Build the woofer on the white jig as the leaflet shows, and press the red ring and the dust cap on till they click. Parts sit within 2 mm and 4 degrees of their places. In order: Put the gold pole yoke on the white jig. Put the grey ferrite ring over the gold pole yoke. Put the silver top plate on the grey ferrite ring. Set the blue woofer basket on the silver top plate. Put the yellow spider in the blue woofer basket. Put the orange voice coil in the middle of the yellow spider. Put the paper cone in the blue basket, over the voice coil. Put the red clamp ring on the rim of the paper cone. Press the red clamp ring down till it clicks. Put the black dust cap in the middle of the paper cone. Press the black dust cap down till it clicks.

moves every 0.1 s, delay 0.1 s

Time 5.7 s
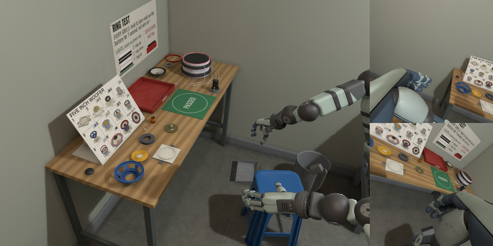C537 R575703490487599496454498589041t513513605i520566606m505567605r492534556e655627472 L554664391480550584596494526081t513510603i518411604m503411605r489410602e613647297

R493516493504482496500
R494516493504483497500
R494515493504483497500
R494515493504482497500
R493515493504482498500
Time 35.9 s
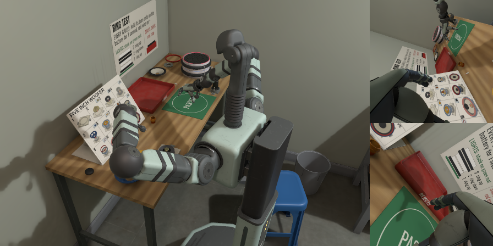C537 R502748638490597521417480551081t513490603i520589604m505589606r492534556e578659591 L441695511471591530476524406081t513511603i520412604m506410605r492466555e460651403

B551475509
B554473510
B555473510
B554473510
B551474509
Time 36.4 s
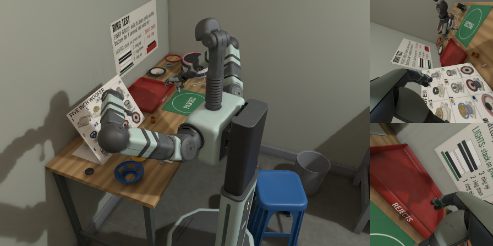C537 R481748664489597521415480549081t513490603i520589604m505589606r492534556e559659618 L424695535470591529480524405081t513511603i520412604m506410605r492466555e447651427

B547476508
B541480507
B534483506
B526487505
B517492503
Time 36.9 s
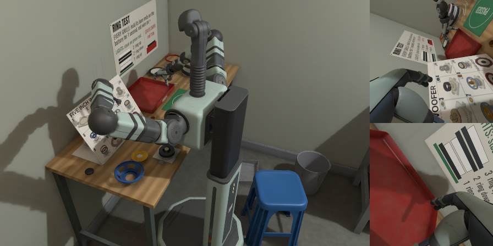C537 R463748684489597520413480546081t513490603i520589604m505589606r492534556e541659642 L409695554469591528482524404081t513511603i520412604m506410605r492466555e436651447

B507496501
B503494501
B506486502
B511474503
B516463504
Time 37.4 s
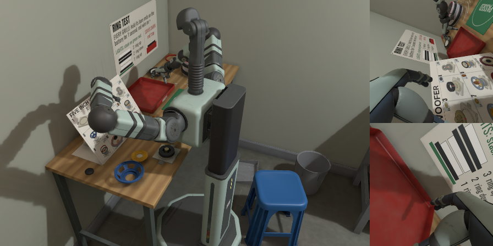C537 R461747689488597521413480545081t513490603i520589604m505589606r492534556e538659649 L409694558469590529483525405081t513511603i520412604m506410605r492466555e434651453

B521454506
B524448506
B525444507
B525442507
B525443507
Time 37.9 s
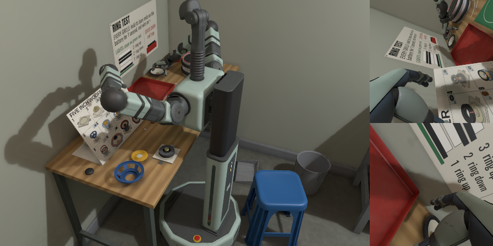C537 R460748719488597520412480543081t513490603i520589604m505589606r492534556e538659677 L410695587468591527485524404081t513511603i520412604m506410605r492466555e438651479

B524446506
B522451506
B519458505
B515467504
B510477503
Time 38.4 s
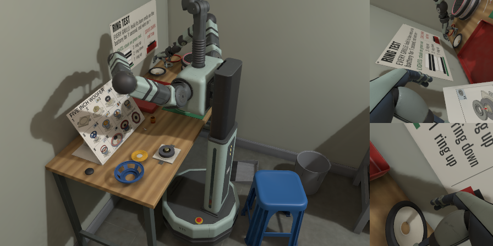C537 R459749747488597519411480542081t513490603i520589604m505589606r492534556e538659708 L413695614468591526487524404081t513511603i520412604m506410605r492466555e443651508

B505488502
hold
hold
hold
hold
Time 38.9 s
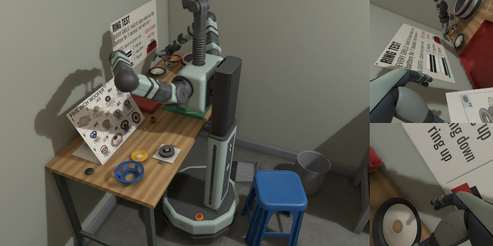C537 R458748750488597520411480541081t513490603i520589604m505589606r492534556e538659715 L413695617468591527488524404081t513511603i520412604m506410605r492466555e444651514

hold
hold
hold
hold
R503500505499504500500
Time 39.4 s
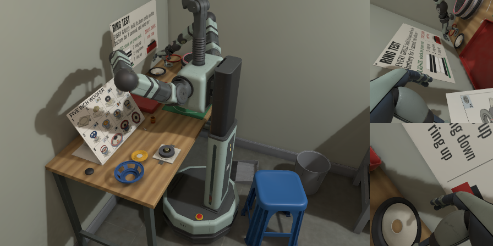C537 R459748751488597520411480541081t513490603i520589604m505589606r492534556e538659715 L413695618468591527488524404081t513511603i520412604m506410605r492466555e444651515

R506503513498508500500
R509505520496512499500
R511506525495515499500
R512506527495517499500
R513506528495518499500
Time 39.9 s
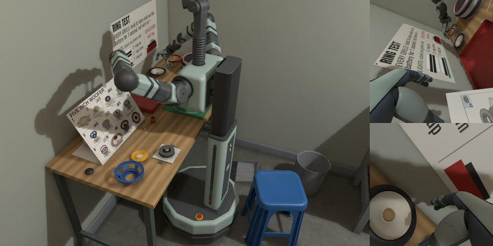C537 R463751761492598515421484559081t513490603i520589604m505589606r492534556e536661716 L413695618468591527488524404081t513511603i520412604m506410605r492466555e444651515

R512506528495518499500
R513507528495517499500
R512507528495517499500
R512506528495517499500
R512506527495517499500
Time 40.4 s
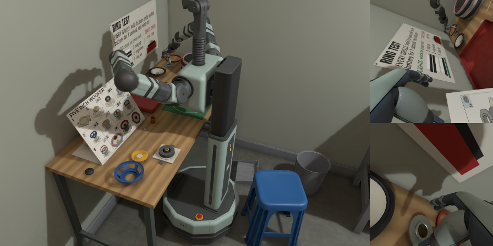C537 R469755776498600507445493583081t513490603i520589604m505589606r492534556e530665717 L413695618468591527488524404081t513511603i520412604m506410605r492466555e444651515

R512506525496516499500
R510504520497513499500
R507502514498509499500
R504501507499505500500
hold
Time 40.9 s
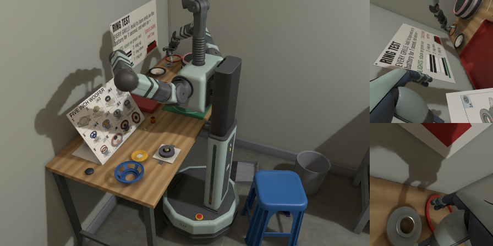C537 R474758788500600500466500594081t513490603i520589604m505589606r492534556e522672718 L413695618468591527488524404081t513511603i520412604m506410605r492466555e444651514

R501499499
hold
R501500499
R499507498
R496515497
R495519497
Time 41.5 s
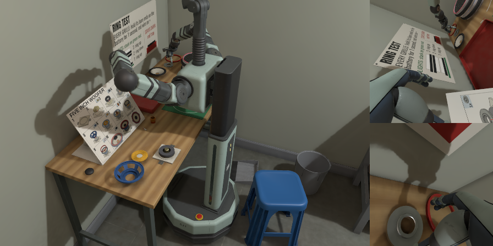C537 R473760788500600500467500594081t513490603i520589604m505589606r492534556e521673718 L413695618468591527488524404081t513511603i520412604m506410605r492466555e444651514

R496520497
R499517497500500500500
R500512498
R501506499
hold
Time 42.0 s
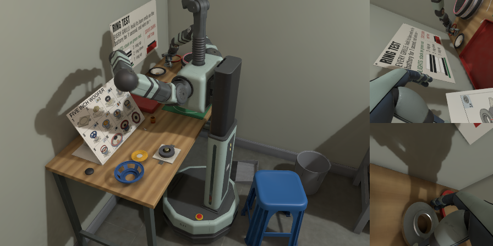C537 R472769787500600500467500594081t513490603i520589604m505589606r492534556e518679719 L413695618468591527488524404081t513511603i520412604m506410605r492466555e444651514

hold
Rm500501499
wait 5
Rt500503501i500497501m500495501
Rt500504501i500495501m500494501
Rt500504501m500494501
R501500498t500505500i500495500m500495500
Rt500506500i500496500m500495500
Ri500496500m500495500
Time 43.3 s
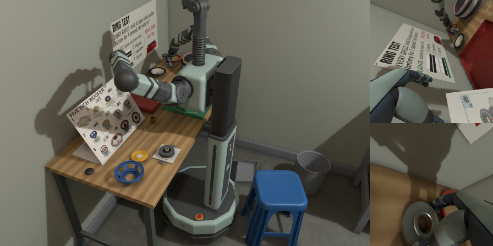C537 R472770787500600500467500594077t513495605i520583605m506586605r492534556e518680719 L413695618468591527488524404081t513511603i520412604m506410605r492466555e444651514

Rt500501500i500501500m500494500
Ri500501500
Rm500494500
Rm500494501
Rm500498501
Rt500509501i500496501m500496501r500500499
Rt500518501i500492501m500492500r500500497
Rt500523500i499489501m500488499
Rr500500497
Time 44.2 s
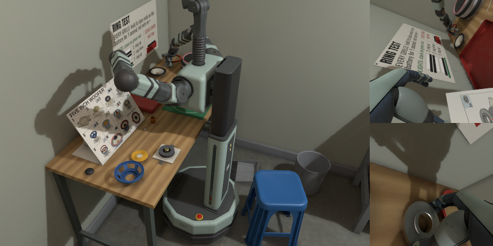C537 R472770787500600501467499594069t513499605i520581606m506580605r492534554e518680719 L413695618468591527488524404081t513511603i520412604m506410605r492466555e444651514

Rt501521500m500488499
Rr500500498
Rr500500498
hold
R501494499r500500498
R501484498
R498474491500498500500
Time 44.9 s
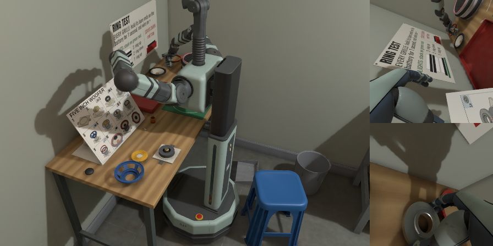C537 R472769787500600500467500594067t513500605i520580606m506579605r492534549e518679719 L413695618468591527488524404081t513511603i520412604m506410605r492466555e444651514

R494470477500496500500r500501499e511475497
R491474465500495500500e512474495
R488481457500494500500e509477494
R488486453500493500500r500501499
R487487453500493500500
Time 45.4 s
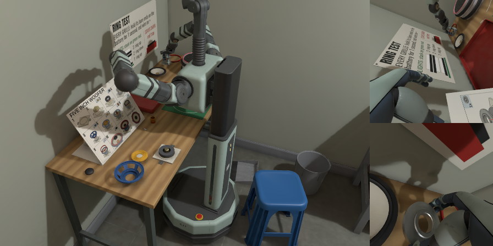C537 R468757771500600500459500591067t513500605i520580606m506579605r492535548e524667717 L413695618468591527488524404081t513511603i520412604m506410605r492466555e444651514

R488488453500493500500
R488487453500493500500
R489487453500493500500
R488487452500493500500
R488488454499493500500
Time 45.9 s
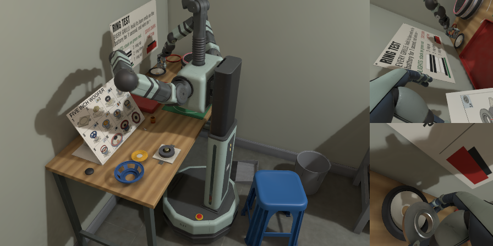C537 R461751745500600501447500585067t513500605i520580606m506579605r492536547e525656712 L413695618468591527488524404081t513511603i520412604m506410605r492466555e444651514

R489489456499493500500e492489491
R491490462500494500500e492491492
R493492470500496500500
R495494481500497500500
R499497492
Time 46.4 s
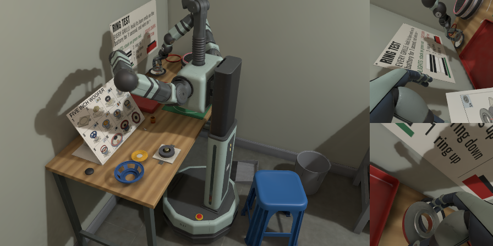C537 R456746725500600500438500579067t513500605i520580606m506579605r492536547e521650707 L413695618468591527488524404081t513511603i520412604m506410605r492466555e444651515

hold
hold
hold
hold
B500501500
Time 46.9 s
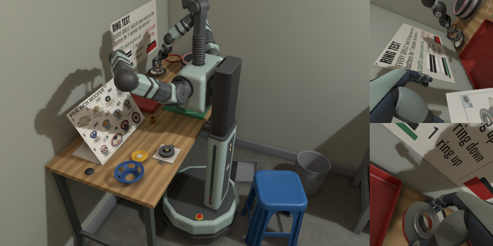C537 R456746725500600500438500578067t513500605i520580606m506579605r492536547e521649706 L413695618468591527488524404081t513511603i520412604m506410605r492466555e444651514

B497506499
B493516498
B489528497
B484538496
B480547494
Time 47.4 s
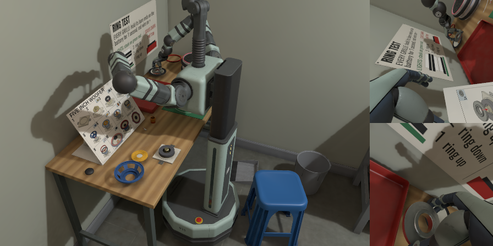C537 R456746717500600500438500579067t513500605i520580606m506579605r492536547e521649700 L412695611468591526487523404081t513511603i520412604m506410605r492466555e443651508

B478553493
B477557493
B476559493
B476558493
B477555494
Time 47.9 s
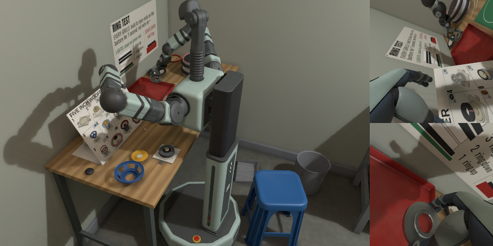C537 R456746685500600500440500580067t513500605i520580606m506579605r492536547e521649668 L409695580469591528485524404081t513511603i520412604m506410605r492466555e438651479

B480549494
B483542495
B487532496
B491522497
B495510499
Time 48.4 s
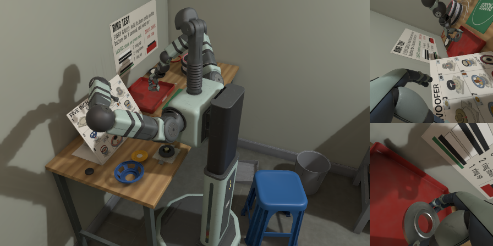C537 R455745661500600501442500581067t513500605i520580606m506579605r492536547e519649641 L406695556469591529483524405081t513511603i520412604m506410605r492466555e433651454

B495504499
B489505498
B479511496
B468517494
B459522492
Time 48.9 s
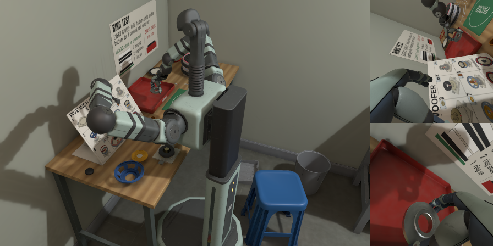C537 R460747656500600499443501582067t513500605i520580606m506579605r492536547e523649634 L410695553469591528482523404081t513511603i520412604m506410605r492466555e435651447

B452526491
B447529490
B444530489
B443530489
B445530490
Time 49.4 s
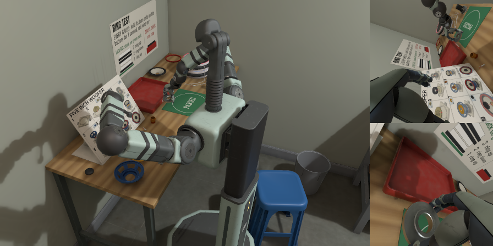C537 R481746630500600500446500584067t513500605i520580606m506579605r492536547e542649608 L428695528470591530478524405081t513511603i520412604m506410605r492466555e447651424

B447529490
B452526491
B458522492
B466518493
B475513495
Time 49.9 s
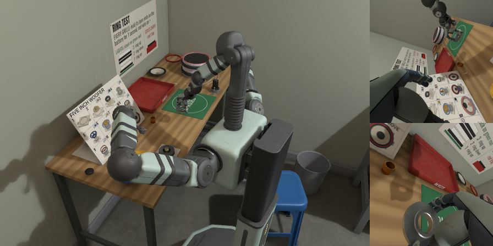C537 R500745604500600500449500586067t513500605i520580606m506579605r492536547e561649580 L443695504471591531475524406081t513511603i520412604m506410605r492466555e459651400

B486508497
hold
hold
hold
hold
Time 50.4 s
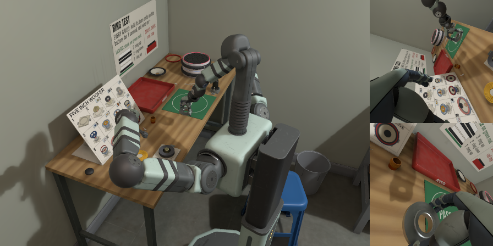C537 R503746600500600500449500586067t513500605i520580606m506579605r492536547e566649573 L446695501472591531475524406081t513511603i520412604m506410605r492466555e462651394

hold
hold
hold
hold
Rt502521500i499490501r499501499
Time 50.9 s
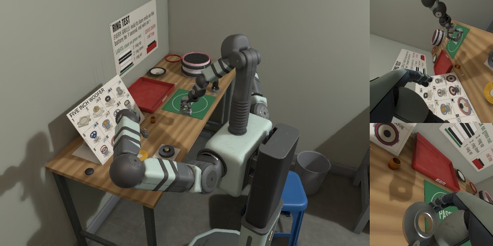C537 R504746600500600500449500586067t513500605i520580606m506579605r492536547e566649573 L446695500472591531474524406081t513511603i520412604m506410605r492466555e462651394

hold
R500499496
R496500486500498500500
R491502476500496500500
R486504466500495500500
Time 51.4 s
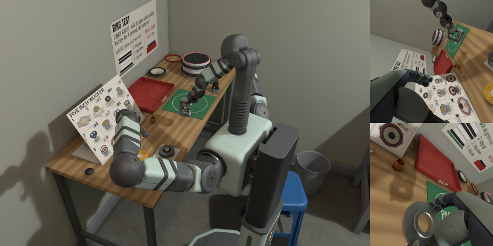C537 R502746597500600500448500585067t514500605i520580606m505579605r491537546e565649573 L446695501472591531474524406081t513511603i520412604m506410605r492466555e462651394

R482506458500494500500
R481507454500493500500
R481506454500492501500
R481506454500492501500
R482507454500493500500t500521500e464503481
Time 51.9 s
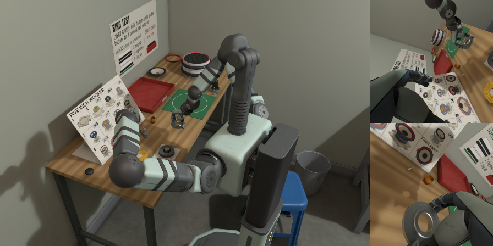C537 R492750574500600500437500578067t514500605i520580606m505579605r491537546e549647566 L446695501472591531475524406081t513511603i520412604m506410605r492466555e462651394

R482507453500493500500
R481506454500493500500
R482506456500493500500
R484505460500493501500
R487504468499495501500
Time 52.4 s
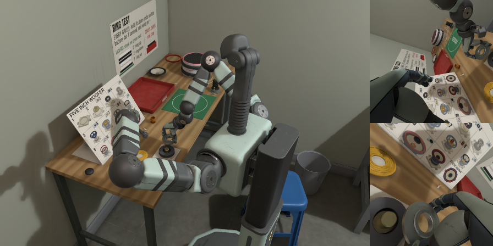C537 R482754549500600501427500568067t514500605i520580606m505579605r491537546e530648552 L446695500472591531474524406081t513511603i520412604m506410605r492466555e462650394

R492503478499497500500
R497501490500498500500t499521500
R500499498
hold
hold
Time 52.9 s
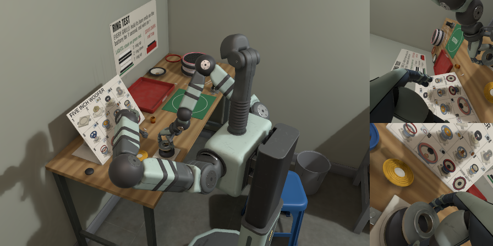C537 R478756541500600500424499565067t513500605i520580606m505579605r491537546e524650546 L446695500472591531474524406081t513511603i520412604m506410605r492466555e462650394

hold
hold
R502499501
R502499502
hold
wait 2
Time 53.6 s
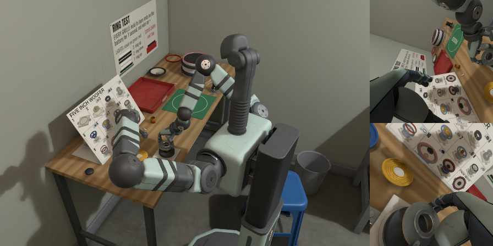C537 R478756541500600500424499565067t513500605i520580606m505579605r491537546e524650546 L446695500472591531474524406081t513511603i520412604m506410605r492466555e462651394

R502504498498500501500
R504510496497500502500
R504511497
R502509498
R501506499
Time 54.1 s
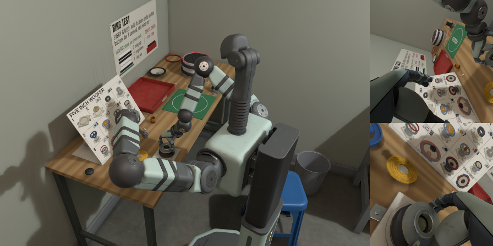C537 R479760540498600498424500565067t513500605i520580606m505579605r491537546e523653547 L446695500472591531474524406081t513511603i520412604m506410605r492466555e462651394

R501505500
hold
hold
hold
R502499500t500510501i499495501m500494500
Rt501500500i500499500m500499500
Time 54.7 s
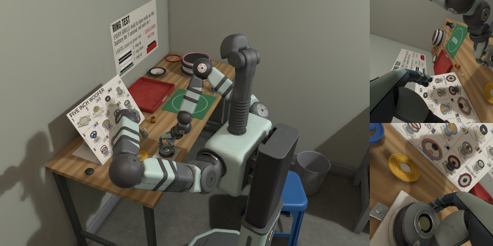C537 R479762540498600498424500565068t513500605i520580606m505579605r491537546e521655547 L446695500472591531474524406081t513511603i520412604m506410605r492466555e462651394

Rt500499500i500501500m500501500
hold
Ri500501500m500501500
Rt500500501i500502500m500502500
R501500500t500496500i500505500m500505500
Rt500492498i500506499m500509500r500499504
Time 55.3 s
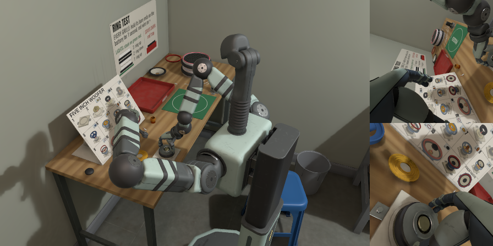C537 R479762540498600498424500565072t513497605i520582606m505581605r491537546e521654547 L446695500472591531474524406081t513511603i520412604m506410605r492466555e462651394

Rt500494498m500507500r501497505
Rt500496499i500502499r501498506
Rr500499505
hold
Ri500501500r500500502
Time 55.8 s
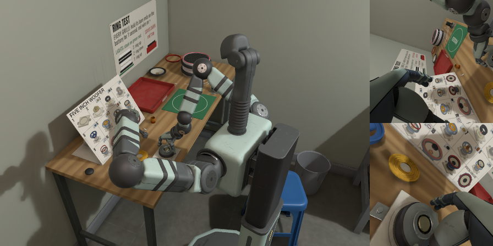C537 R479762540498600498424500565081t513489603i520588604m506590605r492534553e521655547 L446695500472591531474524406081t513511603i520412604m506410605r492466555e462651394

hold
R501496500r500500501
R501491500
R502486500
R502483500
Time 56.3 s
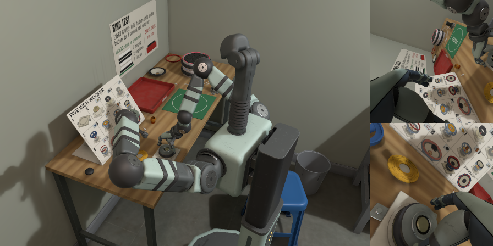C537 R479760540498600498424500565081t513490603i520589604m506590605r491534555e522653547 L446695500472591531474524406081t513511603i520412604m506410605r492466555e462651394

R501485500e509492504
Re505498504
R501498500
hold
hold
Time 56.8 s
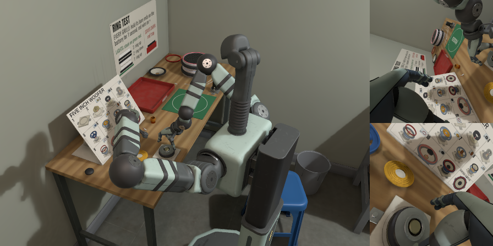C537 R479755540498600498424500565081t513490603i520589604m506590605r491534555e526650548 L446695500472591531474524406081t513511603i520412604m506410605r492466555e462651394

R498499496501496500500t500503501i500497501m500496500 L498507499499504501500t500496501i500507501m499504500
R494498492503492500500t500506501i500493501m500492500 L494516498499508502500t500493501i500510501m499507500
R489498488505488500500t500509501i500491501m500490500 L489525496498511502500t500490501i500512500m500510500
R487497485506486499500t500511500i500490500m500489500 L486531495497513503500t500490500i500510500m500510500
R486497483506484499500t500511500i500490500m500489500 L485535495497515504500t500490500i500510500m500511500
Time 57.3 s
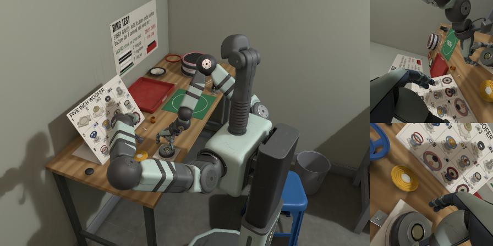C537 R476754537498600502417498556074t513496605i520582606m505582605r491534555e524650545 L443701500473591532464522409072t513504604i520422605m505417605r492466555e460654394

R486497482506483499500t500511500i500490500m500489500 L485536495497516504500t500489500i500510500m500511500
R486497483507483500500t500511500i500490500m500489500 L485536496497516504500t500489500i500505500m500511500
R486496483507483500500t500505500i500490500m500495500 L485535496497516504500t500493500i500505500m500505500
R486496483506483500500t500504500i500496500m500495500 L485535495497517504500t500496500i500504500m500505500
R486496483506484499500t500503500i500497500 L484536495497517504500t500496500m500504500
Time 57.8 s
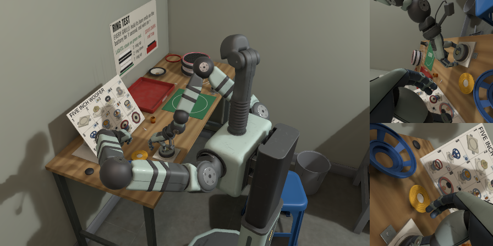C537 R467753528498599514404494527042t513511605i520566606m505566605r491534555e521649539 L434721497476591534438513423042t513489604i520434605m505433605r492466555e453659401

R486497483507484499500t500504500m500497500 L484536496497516504500t500499500i499500500m500501500
R486497483507483500500t500504500i500496500m500498500 L485535496496516504500t501486498i499507499m500507498r500500499
R486496483506483500500t501520496i499489498m500490498r500500498 L486533496497515503500t500499500i500501500m500501500r500500501
R487496483506483499500t500501500i500499500m500499500r501500500 L487531496497514503500t500495500i500503500m500503500r500501500
R487497483506483499500i500504500m500502500r500500501 L489526496497511503500t499504501i500497501m500498501r500500501
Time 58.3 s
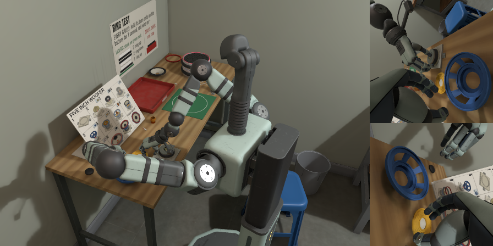C537 R459751519493597525400494495027t513520604i520559605m505560605r491534555e519650534 L425741495481592536417504445027t513480604i519440605m505439604r492466555e447664415

R487497483506484500500m500505501r500500501 L492518498498508503500i500498500
R487496484506484500500 L497509499499505502500
R488496485506484499500
R491497488505487500500e495506499 Lr500500499
R494498491504491500500e495507503
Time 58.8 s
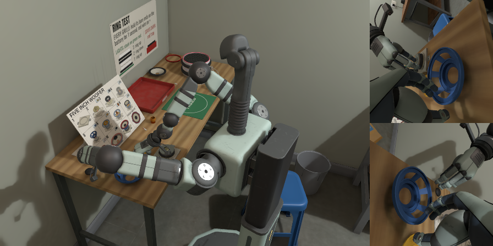C537 R451750510486593533407498464034t513516605i520563605m505563605r492534556e517650530 L420750494483592535410500457033t513483605i520438605m505438605r492466556e444667422

R497499495e497506503
R500500498500499500500
R501499500
hold
hold
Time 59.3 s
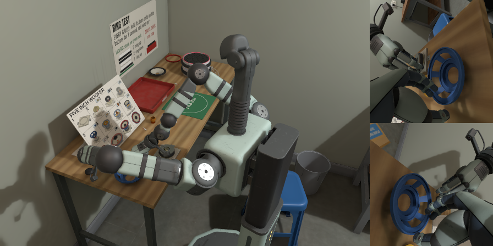C537 R448749507483592535410500457034t513516605i520563605m505563605r492534556e516652530 L420749494483592535410499457033t512484605i520438605m505438605r492466555e444667422

hold
hold
L502498501
hold
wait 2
R504508501500499500500 L506505497500498499500
